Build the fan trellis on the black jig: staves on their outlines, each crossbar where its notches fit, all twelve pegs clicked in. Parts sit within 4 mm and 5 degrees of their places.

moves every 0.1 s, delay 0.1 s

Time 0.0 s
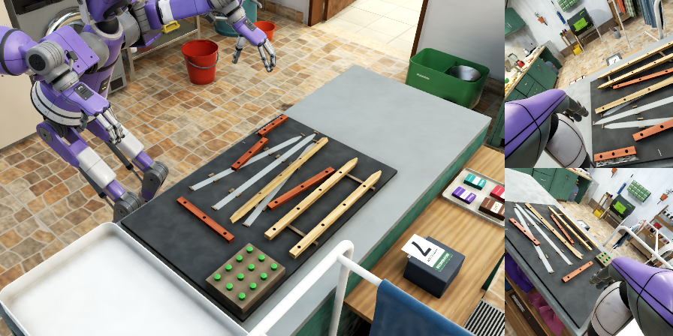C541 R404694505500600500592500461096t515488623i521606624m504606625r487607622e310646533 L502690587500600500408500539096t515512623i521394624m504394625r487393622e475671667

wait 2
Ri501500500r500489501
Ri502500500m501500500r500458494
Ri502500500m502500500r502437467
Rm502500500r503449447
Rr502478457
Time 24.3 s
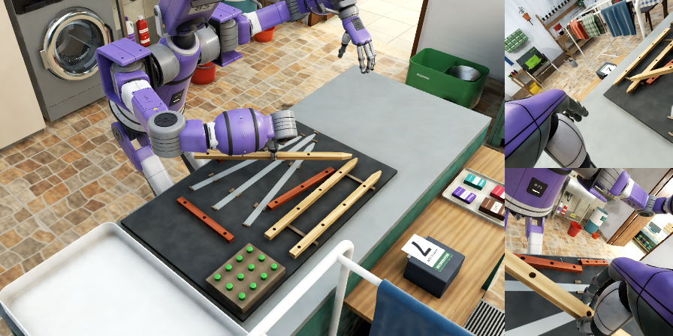C541 R518734532500600508491492599015t515530624i523559625m506559625r490543556e453688494 L582697603500600500445500583096t515512623i521394624m504394625r487393622e539684681

R498501503498480500500
R498502503498480500500
R499502503498481500500
R499502503498481499500e513496510
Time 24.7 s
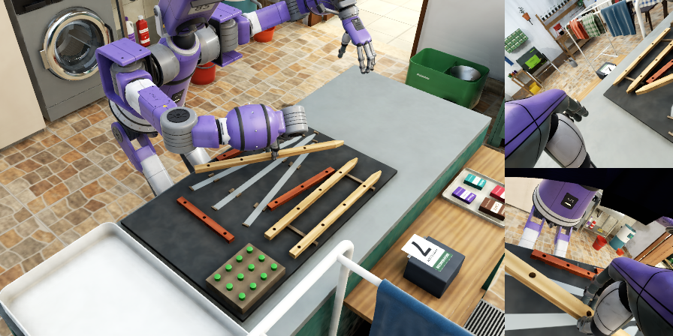C541 R517734533498600505463495593015t515530624i523559625m506559625r490543556e460688499 L582697603500600500445500583096t515512623i521394624m504394625r487393622e539684681

R498503503498480499500
R498503503498481499500
R499503502498482499500
R499503502498484499500
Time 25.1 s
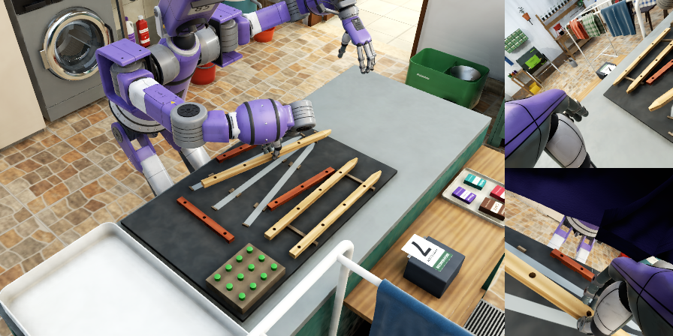C541 R516736534499600502438498579015t515530624i523559625m506559625r490543556e465687503 L582697603500600500445500583096t515512623i521394624m504394625r487393622e539685680

R499504502498486499500
R499507502499491500500
R499512502e501502502
R499514501
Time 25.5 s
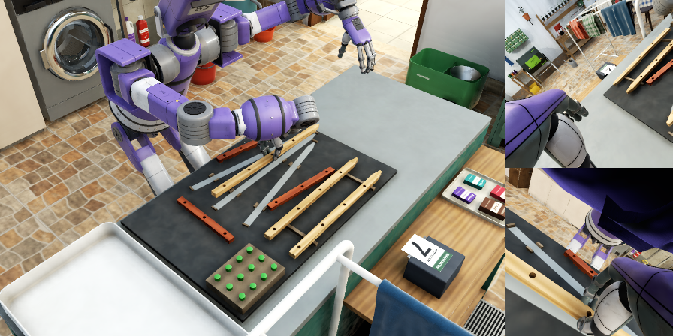C541 R516738534500600500426500567015t514530624i523559625m506559625r490543556e467688505 L582697603500600500445500583096t515512623i521394624m504394625r487393622e539684680

R499513501
R499509500
R500504500
hold
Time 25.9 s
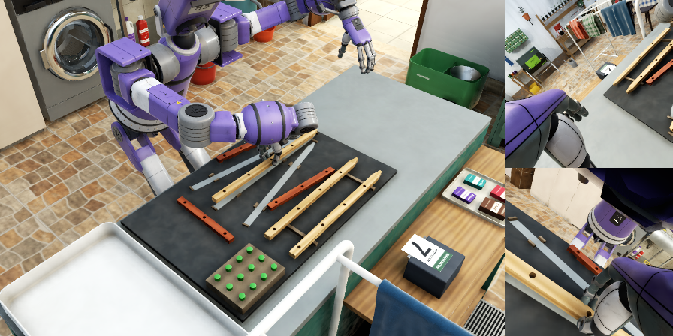C541 R516743535500600500426500567015t515530624i523559625m506559625r490543556e467690505 L582697603500600500445500583096t515512623i521394624m504394625r487393622e539684681

hold
hold
R500502501499499497500
R499505501499498496500
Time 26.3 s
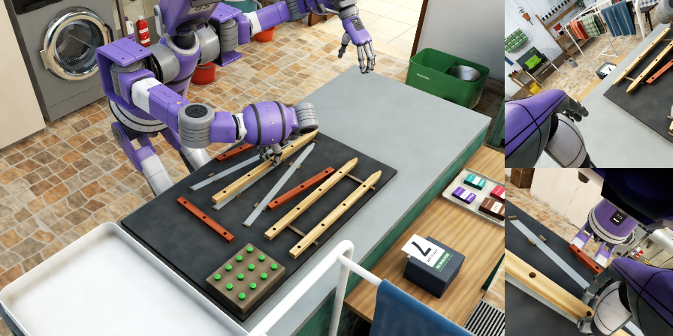C541 R516743535501600500426501567015t515530624i523559625m506559625r490543556e467690505 L582697603500600500445500583096t515512623i521394624m504394625r487393622e539684681

R499506501499498497500
R500506500
R500505500
R500504500
